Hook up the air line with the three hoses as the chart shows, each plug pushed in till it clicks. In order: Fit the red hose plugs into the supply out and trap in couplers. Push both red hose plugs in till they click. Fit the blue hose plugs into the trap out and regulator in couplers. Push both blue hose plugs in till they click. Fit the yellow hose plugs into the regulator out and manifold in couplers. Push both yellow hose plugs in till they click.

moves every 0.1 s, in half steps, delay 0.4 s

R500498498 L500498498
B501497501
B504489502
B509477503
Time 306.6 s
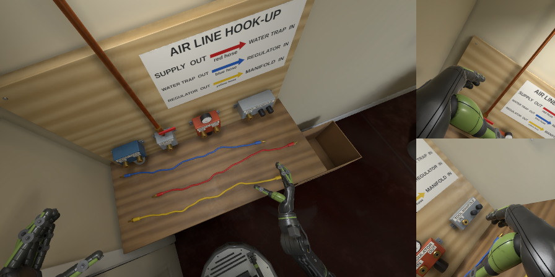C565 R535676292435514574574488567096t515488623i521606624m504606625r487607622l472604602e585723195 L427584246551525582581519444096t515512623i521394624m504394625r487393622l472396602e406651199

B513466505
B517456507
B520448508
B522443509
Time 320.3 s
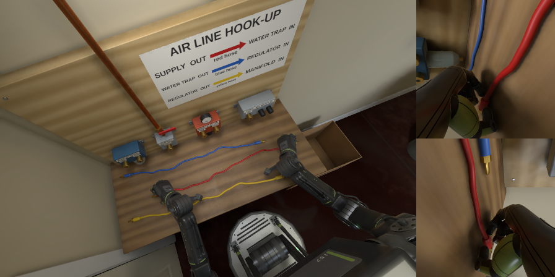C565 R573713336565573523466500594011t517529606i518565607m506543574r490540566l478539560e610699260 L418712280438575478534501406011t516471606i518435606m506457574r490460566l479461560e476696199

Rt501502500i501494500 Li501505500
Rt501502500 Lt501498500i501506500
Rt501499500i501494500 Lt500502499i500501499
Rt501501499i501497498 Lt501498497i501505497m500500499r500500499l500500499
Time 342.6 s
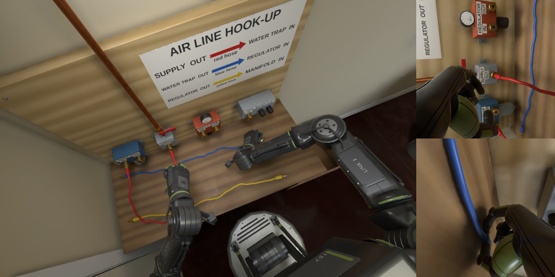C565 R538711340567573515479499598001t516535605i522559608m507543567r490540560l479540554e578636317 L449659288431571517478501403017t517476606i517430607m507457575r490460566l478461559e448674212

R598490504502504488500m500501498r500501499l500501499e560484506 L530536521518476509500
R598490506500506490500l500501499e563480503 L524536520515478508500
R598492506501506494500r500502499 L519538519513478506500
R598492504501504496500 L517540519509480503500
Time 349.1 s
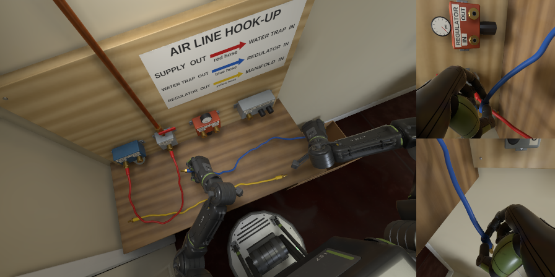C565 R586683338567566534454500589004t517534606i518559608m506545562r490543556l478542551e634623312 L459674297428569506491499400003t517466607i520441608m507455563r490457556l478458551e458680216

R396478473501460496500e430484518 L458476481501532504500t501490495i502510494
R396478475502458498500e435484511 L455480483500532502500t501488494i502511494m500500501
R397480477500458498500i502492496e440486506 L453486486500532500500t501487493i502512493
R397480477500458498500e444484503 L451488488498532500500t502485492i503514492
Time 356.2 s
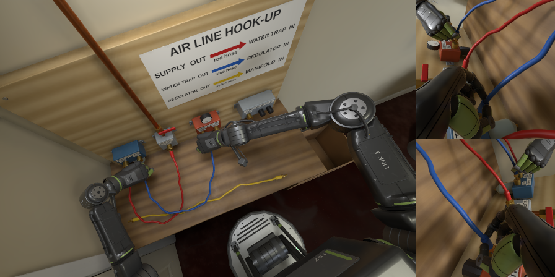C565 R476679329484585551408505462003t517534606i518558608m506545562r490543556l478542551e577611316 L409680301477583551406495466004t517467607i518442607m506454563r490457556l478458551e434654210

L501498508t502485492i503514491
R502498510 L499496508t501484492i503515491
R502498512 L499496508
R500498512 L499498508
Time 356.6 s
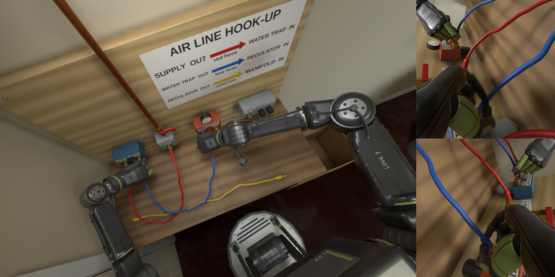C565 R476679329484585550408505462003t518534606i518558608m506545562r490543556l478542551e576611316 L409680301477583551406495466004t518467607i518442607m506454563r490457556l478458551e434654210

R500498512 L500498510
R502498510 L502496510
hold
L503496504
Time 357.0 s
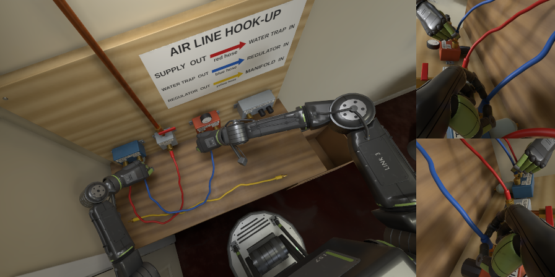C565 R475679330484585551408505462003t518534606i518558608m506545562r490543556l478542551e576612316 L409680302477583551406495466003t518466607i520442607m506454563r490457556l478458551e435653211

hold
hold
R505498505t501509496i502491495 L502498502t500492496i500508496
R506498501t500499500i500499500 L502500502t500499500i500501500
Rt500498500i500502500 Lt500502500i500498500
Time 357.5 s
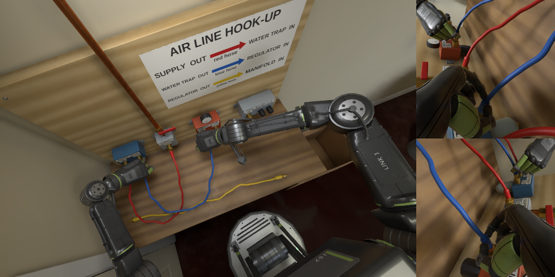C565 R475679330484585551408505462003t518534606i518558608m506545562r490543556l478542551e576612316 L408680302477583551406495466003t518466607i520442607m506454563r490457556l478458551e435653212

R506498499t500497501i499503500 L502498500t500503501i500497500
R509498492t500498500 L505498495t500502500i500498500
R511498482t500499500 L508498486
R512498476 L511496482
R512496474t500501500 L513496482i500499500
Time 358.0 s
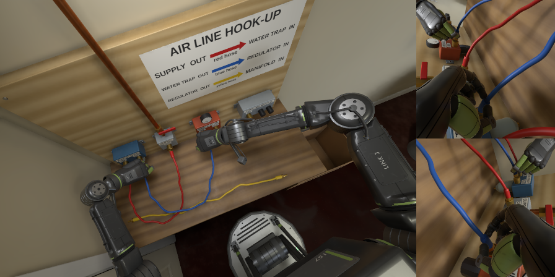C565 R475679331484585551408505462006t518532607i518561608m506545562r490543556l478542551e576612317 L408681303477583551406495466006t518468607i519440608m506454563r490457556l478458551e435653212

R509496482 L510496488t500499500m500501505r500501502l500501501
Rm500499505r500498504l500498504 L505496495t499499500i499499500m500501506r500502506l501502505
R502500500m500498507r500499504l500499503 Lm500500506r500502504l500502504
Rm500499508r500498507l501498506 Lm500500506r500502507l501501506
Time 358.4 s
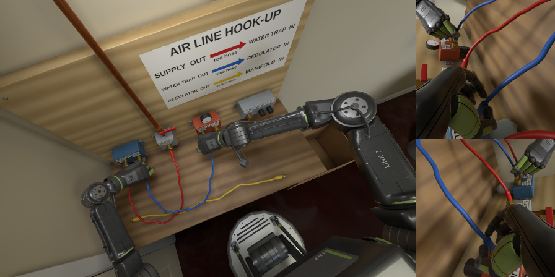C565 R477679327484585551407505463008t518531607i518562608m506545562r490543556l478542551e578611317 L410681300477583551406494466008t518469607i519439608m506454563r490457556l478458551e434655208

Rm500499507 Lm500501505
Rm500500502r500500504l500500503 Lm500501504r500500504l501500504
Rm500500502r500500502l500500502 L502496498r500500502l500500502
Rm500500502r500500502l500500502
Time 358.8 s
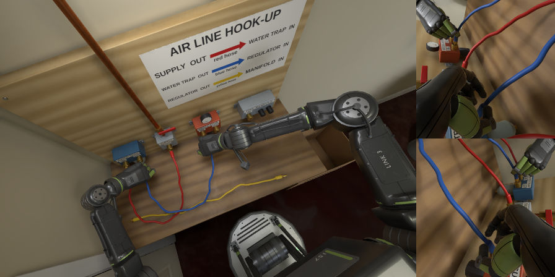C565 R477679326484585551407505462006t518532607i518562608m507544569r490541560l478540554e578611317 L410681300477583551406495466007t517468607i518438608m506455570r490459561l478460555e434655208

Rl501499502 L502498498r500500501
hold
Rr500499501
hold
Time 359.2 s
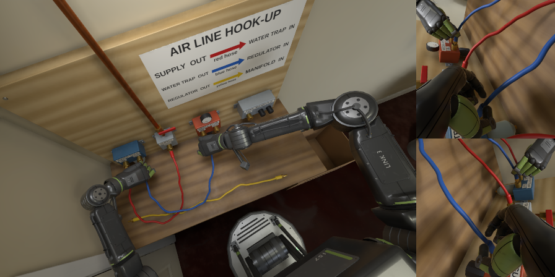C565 R477679326484585551407505462006t518532607i518562608m507543573r490541565l478540559e578611317 L410681299477583551406495466006t517468607i518438608m506456574r490460565l478461559e434655208

Rt500505500i501495500 Lt500495499i500505500
hold
Ri501495500 Lt500496500i500505500
Ri501495500 Lt500498500i501505500
Ri501494500 Li501505500
Rt499497499i500494499 Lt500503500i501505500
Rt500502498i500495497 Li501506499
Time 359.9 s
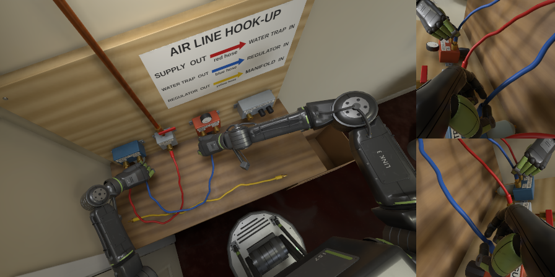C565 R477679326484585551407505462000t518536607i519558608m507543574r490540566l479539559e578611317 L410681299477583551406495466000t517464606i518442608m507456574r490460566l478461559e434655208

Rt501511493i502489492m500500498r500501498l500500498 Lt500496498i500505497
Rt502518490i504484488m500500497r500500497 Lt501487494i502510493m500500498r500500498l501500498
Rt502519488i504482486m500500497l501500497 Lt502480489i503516488m500500497r500500497
Rt502518489i504482488m500500497r500500497 Lt502480488i504517487m500500497l501500497
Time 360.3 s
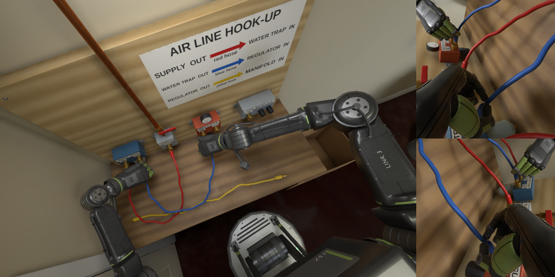C565 R477679326484585551408505462000t518534607i519555609m507543574r490540566l479539559e578611317 L410681299477583551406495466000t518466607i519446609m507456574r490460566l478461559e434655208

Rm500500497r500500497l501501497 Lm500500497r500500497
Rm500500497 Li504518487m500500497r500500497l500500498
Rt502518488i504481487m500500497r500500497l500500498 Lt502481488m500500497l500500498
Rt502519488m500500497l500500498 Lm500500497r500500497l500500498
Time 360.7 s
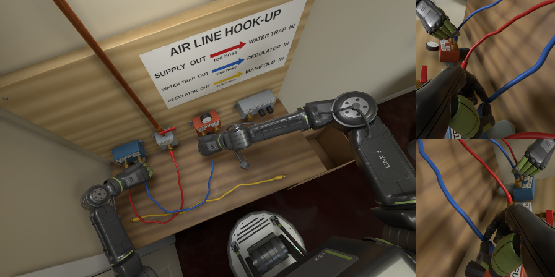C565 R477679326484585551408505462000t518537606i519554608m507543571r491540563l479539557e578611317 L410681299477583551406495466000t518464606i519447608m507456571r490460563l479460557e434655208

Rm500500497r499500497l500500498 Lm500500497l500499498
Rm500500497r499501498l500501498 Lm500500497r500499497l500499498
Lt502480488m500500497l500499498
R501498506m500501498r500501499l500501499 L503496506r500499498l500499498
R498498512r500501499l500501499e487496496 L500496512m500499498
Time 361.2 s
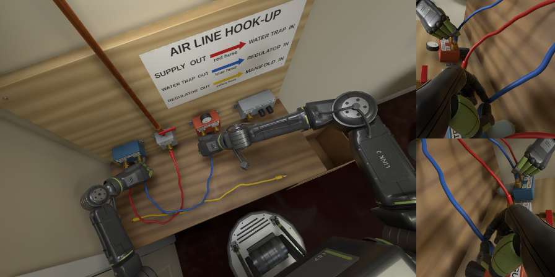C565 R477679326484585551408505462000t518537606i519554608m507543566r491540559l479540553e578611317 L410681299477583551406495466000t518463606i519447608m507456567r490460560l479460554e434655208

R497498519m500501499r500501499 L497496519r499499499l500499499
R496498525r500501499l500501499 L496496525
R497500531r500501499 L494498527r499499499
R496500535r500501499 L495498531r500498499
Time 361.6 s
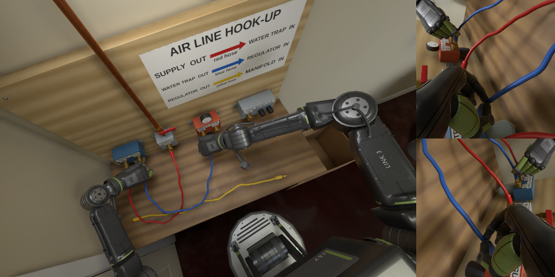C565 R477679326484585551408505462000t518537606i519554608m507544564r490541557l479541552e577611317 L410681300477583551406495466000t518463606i519447608m507456564r490459557l478459552e434655209

R496500537r500501499 L493498532
R495500539 L495500531
R497502533 Lt502481489
hold
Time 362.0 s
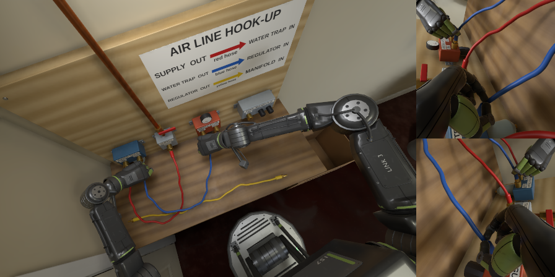C565 R477679327484585550408505462000t518537606i519554608m507545563r490542556l478542551e576611316 L409680301477583551406495466000t518463606i519447608m507455563r490458556l478458551e435653213

L494500527
hold
hold
R501500520 L499498516
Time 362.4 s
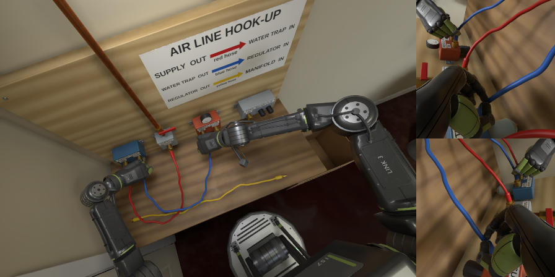C565 R476679328484585550408505461000t519537605i519554608m507545563r490543556l478542551e576612316 L409680302477583551406495466000t518463605i519447607m507455563r490457556l478458551e435652214

R503500508 L501498506
R506500499 L503498495
R509498490 L506496489
R508498486 L506496487
R508498485 L506496487
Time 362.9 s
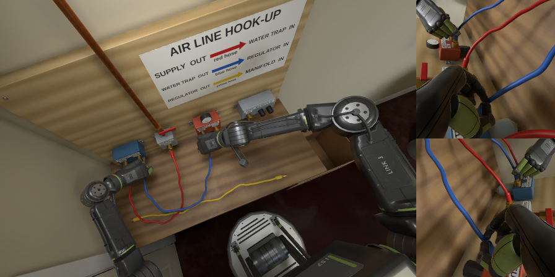C565 R476679328484585551408505462000t518537606i519554608m507545563r490543556l478542551e576611316 L409680302477583551406494466000t518464605i519447607m507455563r490457556l478458551e435653213

L506496489e494496491
Ri504481486
Rt502519487 Lt502480487
Li504519486
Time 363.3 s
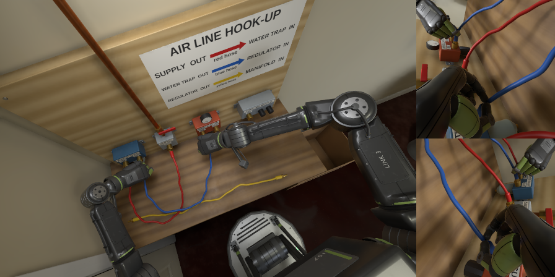C565 R477679327484585551407505463000t518537606i519554608m507545563r490543556l478542551e577611317 L409681301477583551406495466000t518463606i519447608m507455563r490457556l478458551e434655209

hold
R503496495500500500500 L505496495
hold
Ri504480486 L505496495
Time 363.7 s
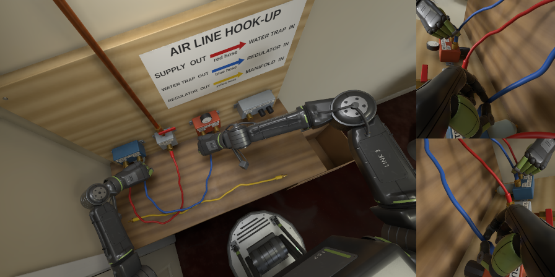C565 R477679327484585551407505463000t518537607i519554609m507545563r490543556l478542551e578610317 L410680300477583551406495466000t518463607i519447609m507455563r490457556l478458551e434654208

R505498493
Lt503479486
R505498491t502519487i504481486r499500500 L505496493t502480487
R506498485t501510493i502491492m500500503r500500503l500499501 L504498487t501489494i502509492m500501503r500502502l501501502
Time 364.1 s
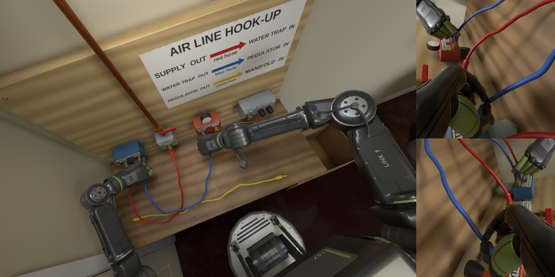C565 R477679327485585551407506463000t518537607i519554609m507545563r490543556l478542551e577610316 L410680300477583551406495466000t518463607i519447609m507455563r490457556l478458551e434654208

R505500481t499497499i499506497m500498507r500499504l501498505 L504498485t499504498i499493497m500501506r500501504l501503504
R505500483t499488501i498515499m500499507r500499506l501497507 L504498485t499512499i498485498m500502509r500502509l501502507
Rt499486500i498515499l501498507 Lt500514500i498484499m500500505r500502507
Rt500488500m500500502 Lr500501505l500500504
Rt500496499i499504500m499500504r500500502 Lt500504500i499496500m499499503r500500502
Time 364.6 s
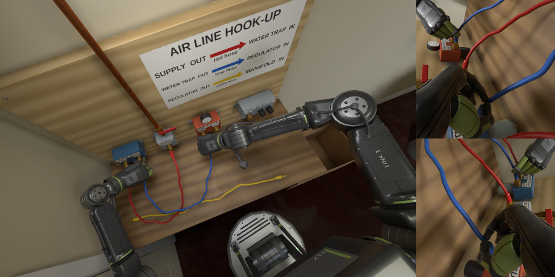C565 R477679327485584551407506463000t518537607i519555609m507544564r490542557l478541551e577610317 L409680300477583551406495466000t518463607i519446609m507456564r490458557l478459552e434654207

Rr500500502l500500501
Ri500499500r500500502 Lt500499500i500501500r500500501l500500501
R503496495r500500502 L504494497
R509488490 L507488491
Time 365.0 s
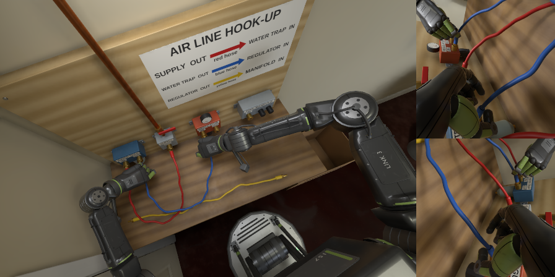C565 R477679324484584551407505463018t517524606i517570608m507543571r490541562l479539559e577611316 L410680298477583551406495466019t517477607i517430608m507456571r490460565l479461559e433655206

R517472483r500499501 L507474481
R530462475500504500500r500499501 L505462469502496500500
R549460463504516501500 L503458457504486501500
R564464457508528501500 L501464447507474503500
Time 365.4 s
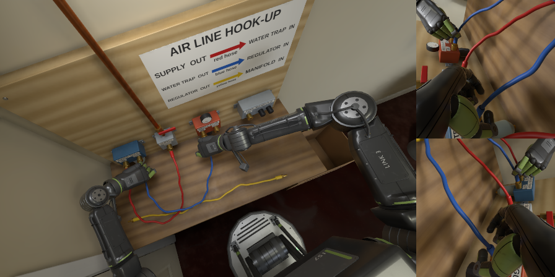C565 R477679324485585551407505463018t517524606i517570608m506543574r490541565l478539559e578610317 L410680298477583551406495466018t517476607i517430608m506456574r490460566l478461560e433654206

R572472457514540502500e518480499 L499474443509464507500
R575482461516546501500e497482494 L497484444512460508500
R573490463516548499500 L495492448512458508500
R572496468516548499500 L494496452512458508500
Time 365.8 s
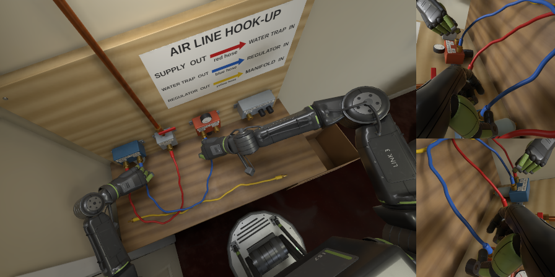C565 R485672318488583554405506470017t517524606i517570608m506543574r490540566l479539559e584606317 L410673291472581551409494460018t517476607i517430608m506456574r490460566l478461560e431655194

R572502470516550497500 L495500456510458509500
R572506472515550495500 L493502459508458509500
R573510474513550496500e445502485 L491506461507456507500
R573512475511550496500 L491510461505456505500
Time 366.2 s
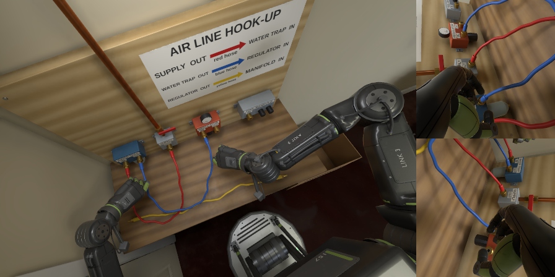C565 R501669311508577564400507503017t517524606i517570608m506543574r490540566l479539559e583603316 L408670279453575546425494434018t517476607i517430608m506456574r490460566l478461560e432655174

R572516480510552496500 L492514463505456503500
R572520480506552497500e455514485 L490516465504456501500
R572526482504552497500e459496483 L488522467502456500500
R570528484504552499500e462490482 L486526468502454498500
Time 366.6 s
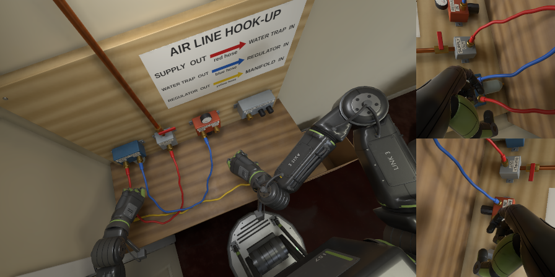C565 R517670305532570564408506539017t517524606i517570608m506543574r490540566l479539559e573604314 L405671270436570532450495413018t517476607i517430608m506456574r490460566l478461560e433652162

R569534486502552502500e471494487 L486532468501454496500
R569540488501552504500e475498486 L487536472501456496500
R569550488501552506500e488516500 L485546474503456493500
R563558489501546508500e500544510 L486556476505458491500
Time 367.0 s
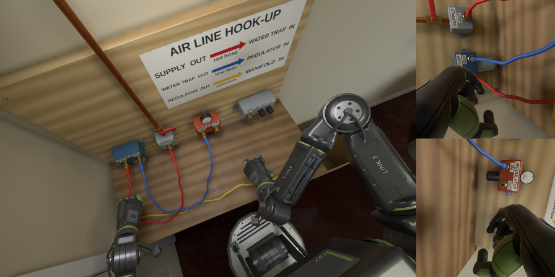C565 R533675300554568550429505570017t517524606i517570608m506543574r490540566l479539559e566605311 L402676262429569512481497402018t517476607i517430608m506456574r490460566l478461560e437658160

R550564494499536508500e506554513 L489562482503468491500
R536562496499522506500 L494562487501480494500
R520550497501510504500 L499548492
R510534496 L501532496
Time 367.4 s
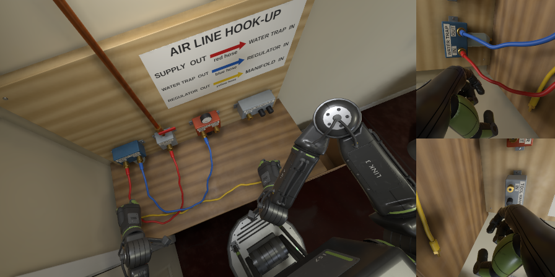C565 R547685297566570528459501591017t517524606i517570608m506543574r490540566l479539559e563609311 L398685255432573491514500401018t517476607i517430608m506456574r490460566l478461560e442668163

R504516497 L502516498500500500500
hold
R502500500
hold
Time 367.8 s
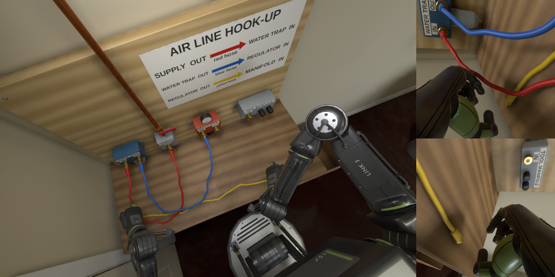C565 R553697296567572519473500596017t517524606i517570608m506543574r490540566l479539559e564618312 L397698252437576483526500403018t517476607i517430608m506456574r490460566l478461560e446673163

hold
hold
L502496502
L503496504
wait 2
R503508504t500502500i500498500 L487504496t500498500i500502500
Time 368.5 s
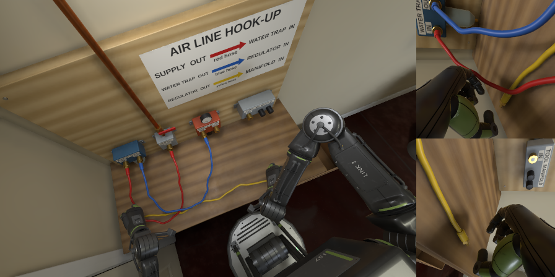C565 R553698296566572519473500596017t517524606i517570608m506543574r490540566l479539559e563619312 L396699252437576483526500403018t517476607i517430608m506456574r490460566l478461560e446673164

R505518503498502500500i500498499 L471514495t500498499i500502499
R505532503t501508498i502492497m500500498r500500498l500501498 L466530494t500492497i501508497m500500498r500500498l501500498
R503542504500502502500t500503499i500497499m501500500r500500499l501500500 L471540495500500502500t500498499i500503499m500501500r500501500l501500500
R502544502500502502500t501509497i502491497m500500498r500500498l500500498 L483542497t501492497i501508497m500500498r500500498l500500498
